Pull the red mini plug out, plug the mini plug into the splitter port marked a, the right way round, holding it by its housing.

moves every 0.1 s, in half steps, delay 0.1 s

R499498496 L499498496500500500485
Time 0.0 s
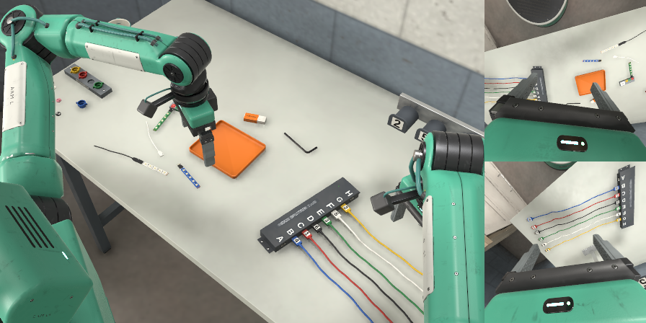C550 R566695366500600500459500591110e543653277 L471706437501600500458500591110e388666476

L507500495500496500500
L519506491500488500482
L532514486500478500500
L546522482500468500485
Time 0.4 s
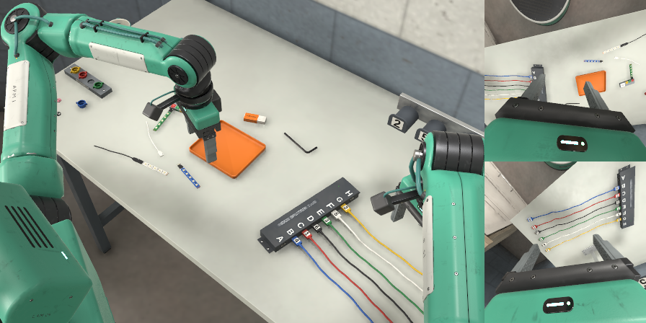C550 R566695366500600500459500591110e543653277 L474707436501600500453501588080e390665476

L555528480502464500500
L555534480502462500485
L553538480500462500500e561478491
L553538480500462498485e561478489
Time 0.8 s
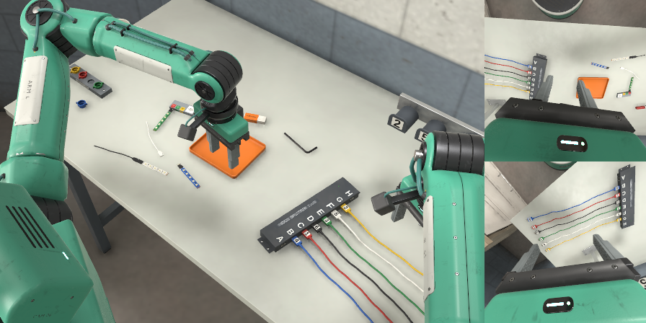C550 R566695366500600500459500591110e543653277 L486714432500600500431500573049e402660475

L551538481500464498500
L551536481500464498485
L549538481500462500500
L548538482502462500500
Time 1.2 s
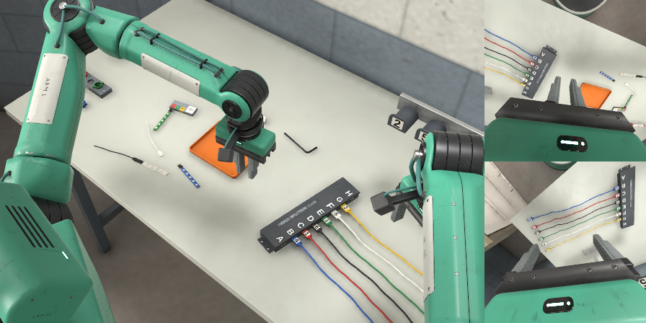C550 R566695366500600500459500591110e543653277 L497722429500600500414500551019e414656472

L548538482502462500500
L548538482500462498500e560494481
L546536484500464498500
L544536484500464498500
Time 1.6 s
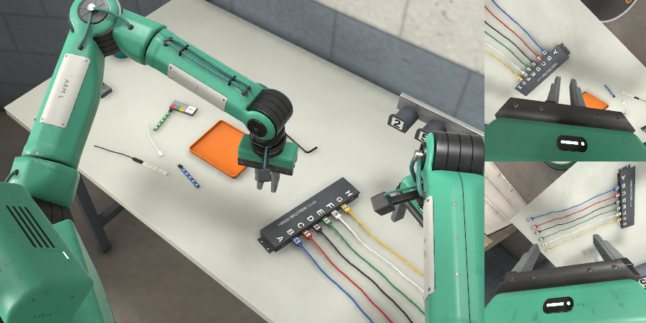C550 R566695366500600500459500591110e543653277 L508731425500600500403500525019e427655469

L542536485500464498500
L540538485502462500500
L538538485502462500500
L538538485500462500500
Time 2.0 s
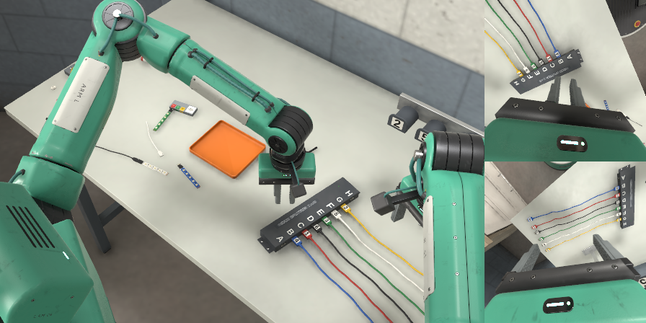C550 R566695366500600500459500591110e543653277 L517739422500600501400500498019e438656465

L536538486500462498500e549510479
L534538488500462498500e547508478
L530536489500464500500
L529536489500464500500
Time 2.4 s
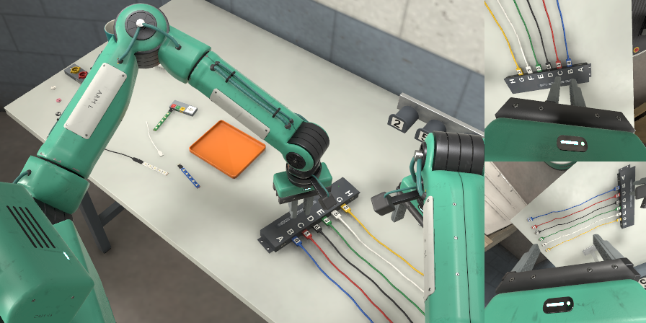C550 R566695366500600500459500591110e543653277 L525748420500600500404500471019e448657461

L525536490502466498500
L519534493502470500500
L511528494500476500500
L505522495500482498500
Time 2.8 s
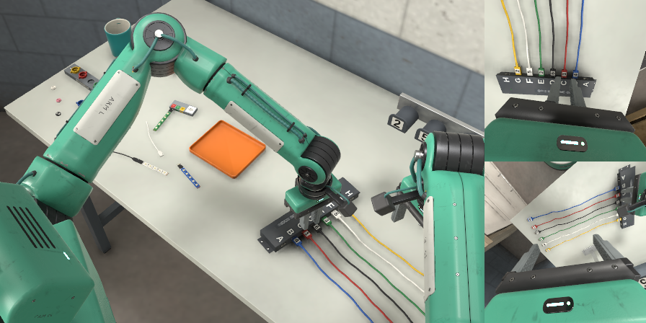C550 R566695366500600500459500591110e543653277 L530755418499600500414499449019e455660458

L504516497500488498500
L502508498500494500500
L500504498
hold
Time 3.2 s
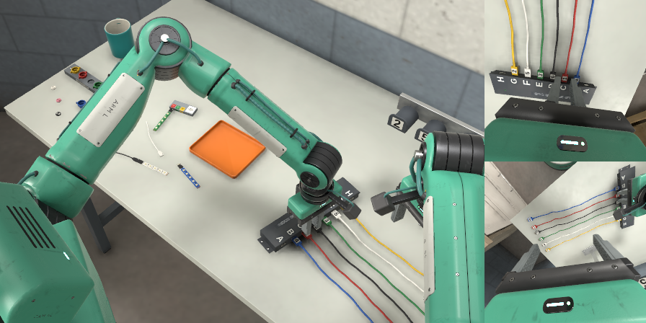C550 R566695366500600500459500591110e543653277 L531758418499600500418499443019e457662457

hold
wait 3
L498496498
hold
hold
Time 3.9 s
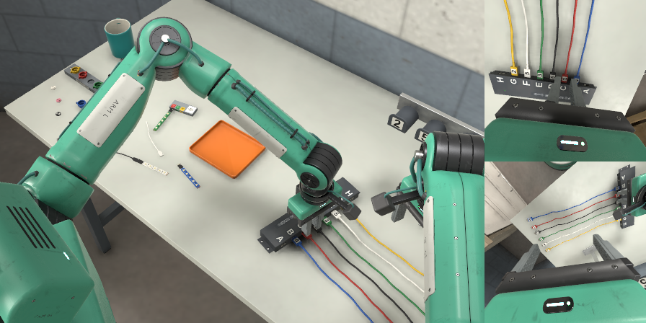C550 R566695366500600500459500591110e543653277 L531759418499600500418499443019e457662457

L496498499
L494506503502498498500
L491514508502496498500
L491522508e506510499
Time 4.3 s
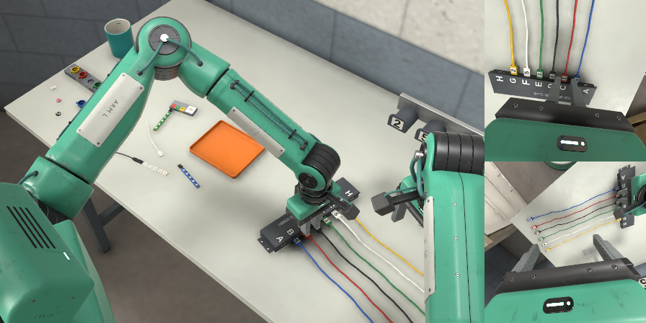C550 R566695366500600500459500591110e543653277 L530760418500600500418501442019e457662457

L494528503e510514498
L498530500
L498530498e511530504
L498522498e506536509
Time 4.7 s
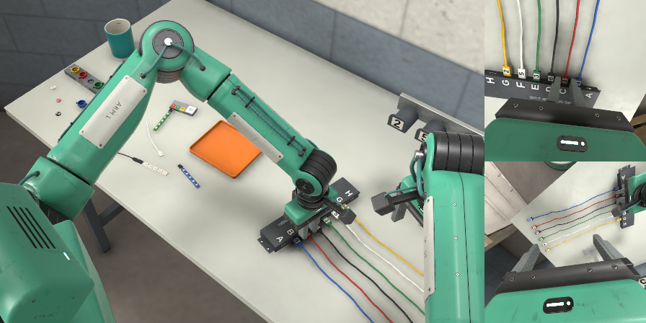C550 R566695366500600500459500591110e543653277 L529766419500600501419501441019e458664458

L498516498e502532510
L498508500
L500502498
hold
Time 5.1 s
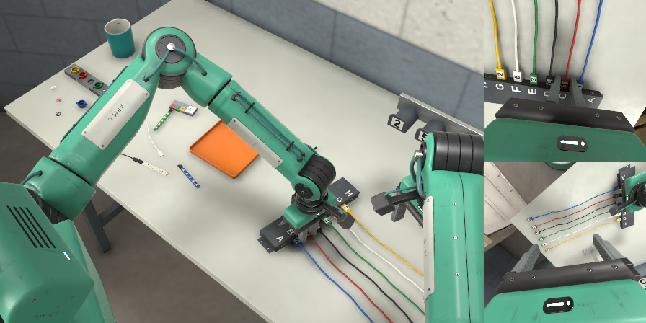C550 R566695366500600500459500591110e543653277 L529769420500600500419501441019e458670459

L500498498500500500481
hold
hold
hold
hold
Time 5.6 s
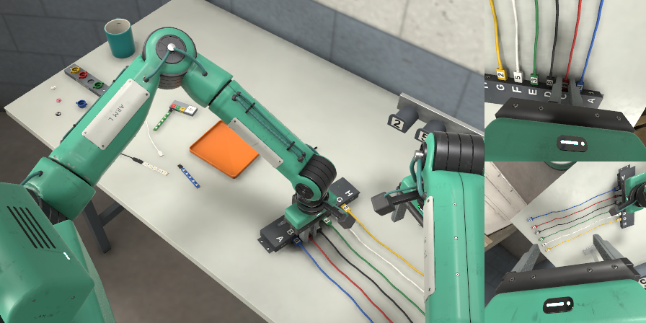C550 R566695366500600500459500591110e543653277 L529769419500600500419500441013e458670459

hold
L501498494
L504498489
L507498484
L509498482
R499500496 L509498482
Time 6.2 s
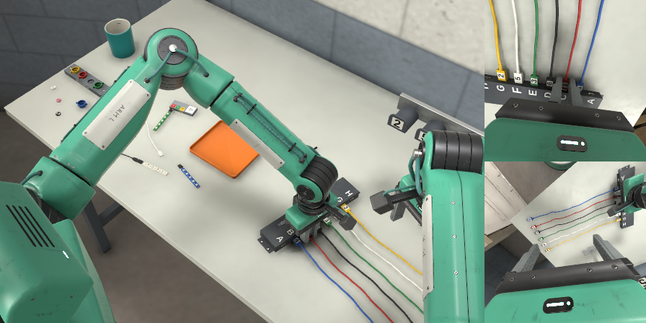C550 R566695367500600500459500591110e543653277 L530769419500600501419500441013e459670459

L506498487
hold
L499498496
R498496498
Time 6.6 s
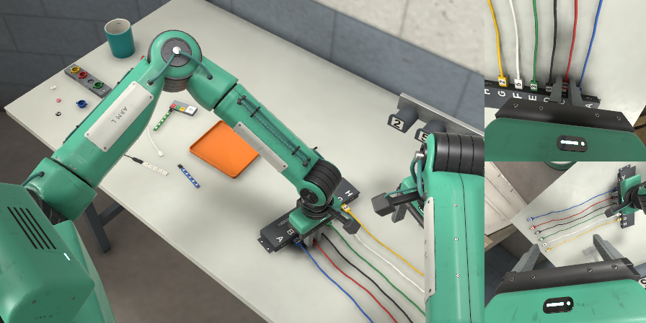C550 R566695366500600500459500591110e543653277 L532769416500600500419500441013e460670458

hold
R499498496 L498496498
L498482498
L495466497
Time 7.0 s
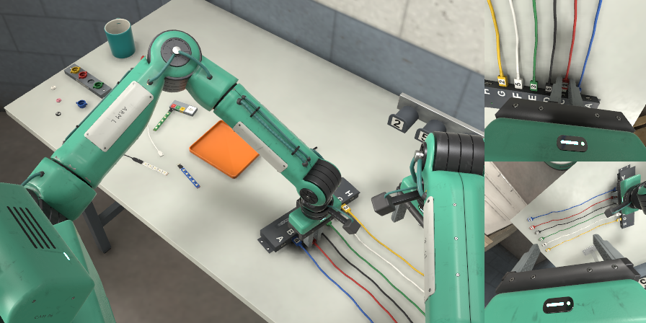C550 R566695366500600500459500591110e543653277 L531769416500600500419500441013e460670458

L486460490
L474464480
R498498498 L460478470e490480500
L451492466e492484499
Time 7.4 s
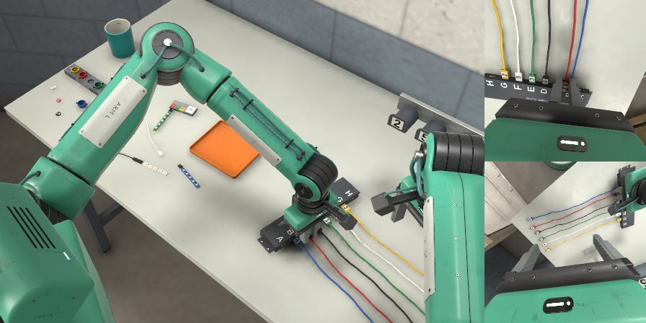C550 R566695366500600500459500591110e543653276 L528762413501600500419501441013e458666458

L456508469e496494501
L466518478
L479526485
L491528494
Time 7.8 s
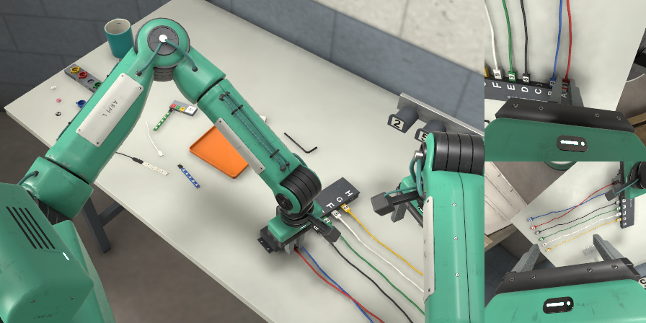C550 R566695366500600500459500591110e543653277 L520764408501600500419501441013e456664459

L496524499
L496516501
L496508503
L496502503
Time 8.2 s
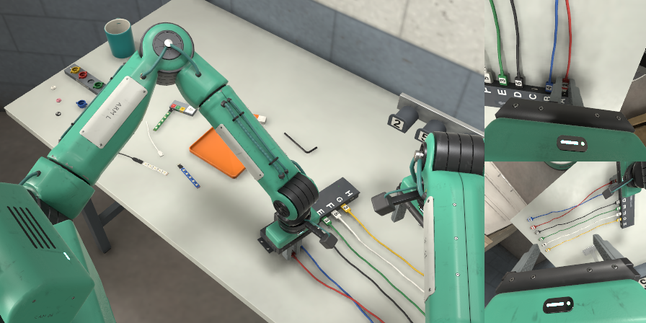C550 R566695366500600500459500591110e543653277 L519769408500600500419500441013e457666459

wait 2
L498498500
hold
L498498498
hold
L498498500
L496498503
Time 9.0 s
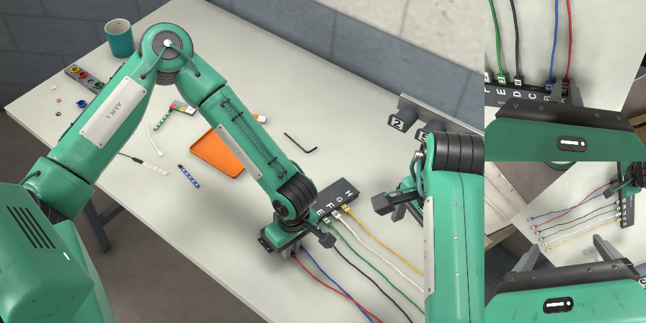C550 R566695366500600500459500591110e543653277 L519769408500600500419500441013e457667459

L495498505
L493498505
L493498505
L491498508
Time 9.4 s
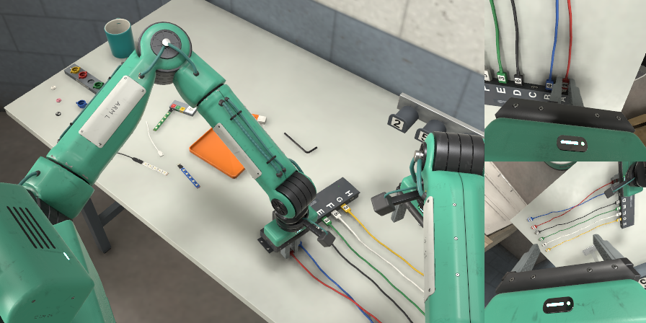C550 R566695366500600500459500591110e543653277 L518769409501600500419501441013e456667460

L490498510
L488498512
L486498515
L486498515
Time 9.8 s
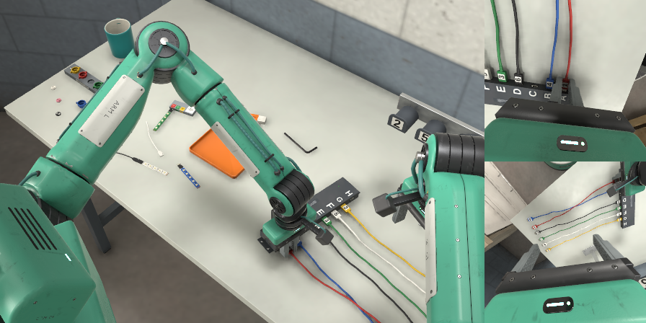C550 R567695366500600500459500591110e543653276 L518769410501600499419501442013e454667461

L486498515
hold
L491498508
L494498503
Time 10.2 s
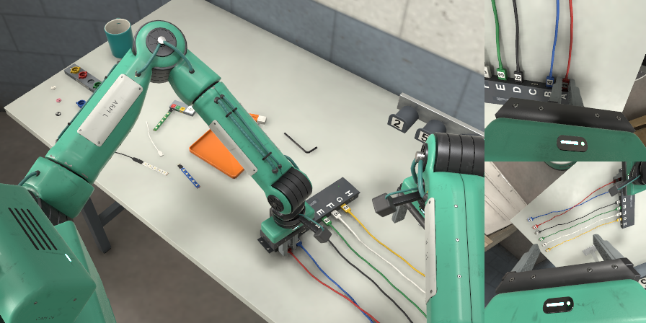C550 R567695366500600501459500591110e543653277 L517769411502600499419501442013e453667462

L498498498
L499498496
L499498496
L499498496
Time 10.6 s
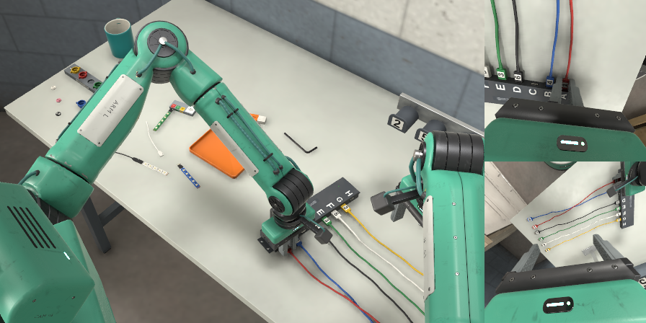C550 R566695366500600500459500591110e543653277 L517769411501600500419501441013e454667461

R498498498
R498498498 L501498494
hold
L499498496e504498497
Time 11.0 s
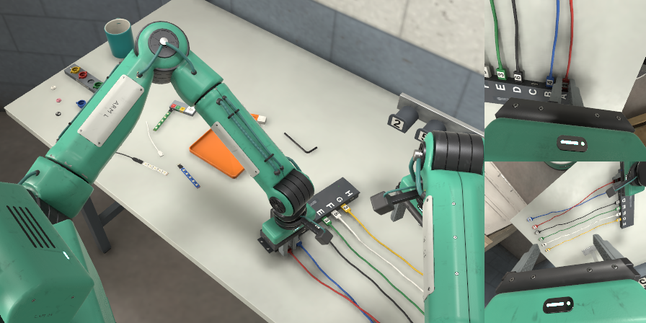C550 R566695366500600500459500591110e543653277 L517769411500600501419501441013e455667461

L498498498
L496498499500500500510
L498498498500500500506
R498498498
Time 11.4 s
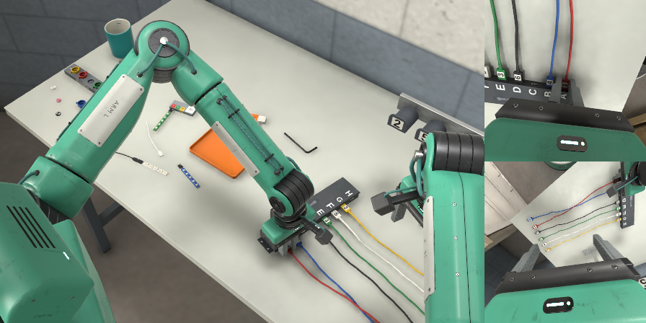C550 R566695366500600500459500591110e543653277 L517769411500600501419501442024e455666460

hold
L498490500
L500476498
L501456494
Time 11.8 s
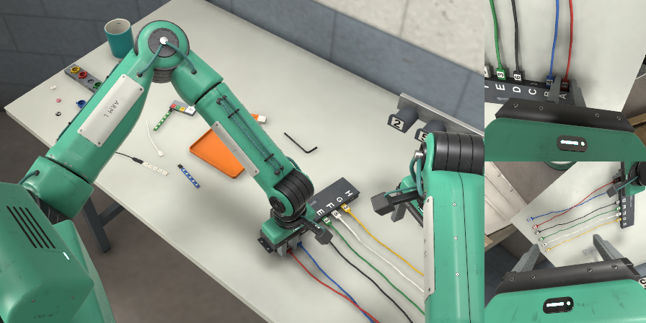C550 R566695366500600500459500591110e543653277 L517769411500600501419500442019e455666460

L505434491
L506420489e488464492
L509414484e492460487
L509428484e496470489
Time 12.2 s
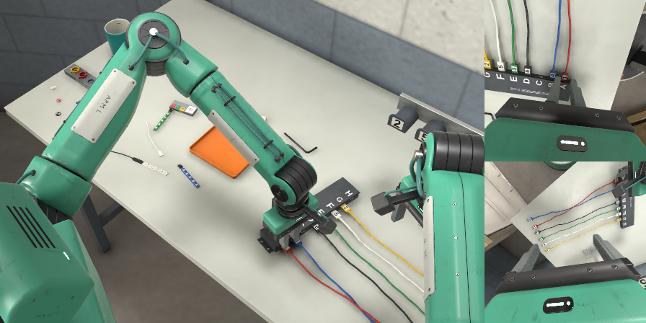C550 R566695366500600500459500591110e543653277 L518756410500600501419501441019e452660460

L506452489e499482492
L503476493
hold
hold
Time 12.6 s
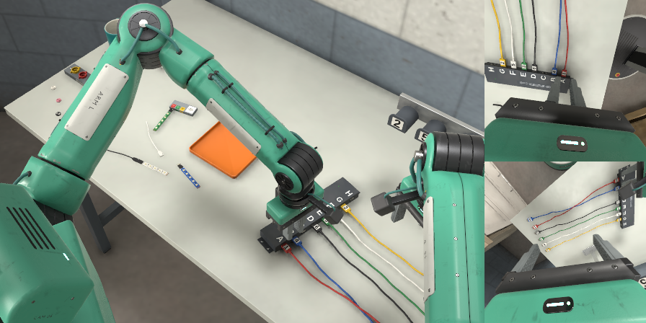C550 R566695366500600500459500591110e543653277 L520746407500600501419501442019e450655458

hold
hold
hold
hold
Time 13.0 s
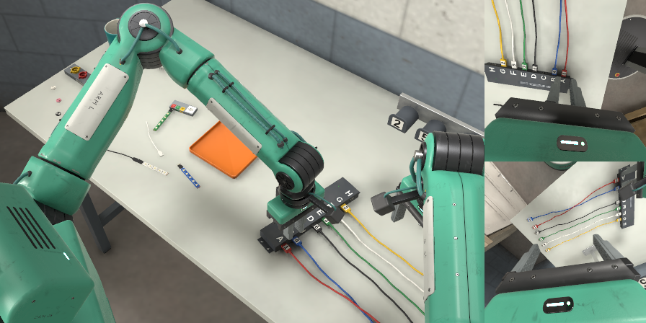C550 R566695366500600500459500591110e543653277 L520745407500600500419500442019e451655458

hold
hold
hold
hold
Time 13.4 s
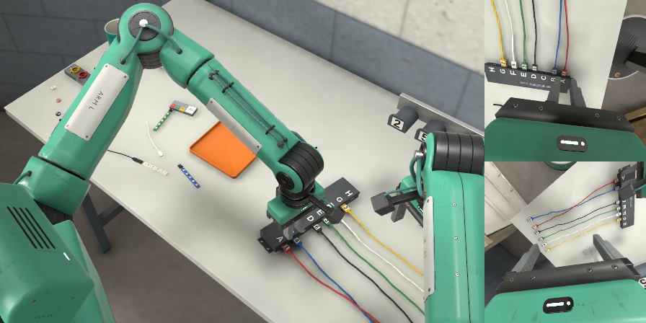C550 R566695366500600500459500591110e543653277 L520745407500600500419500442019e451655458

done
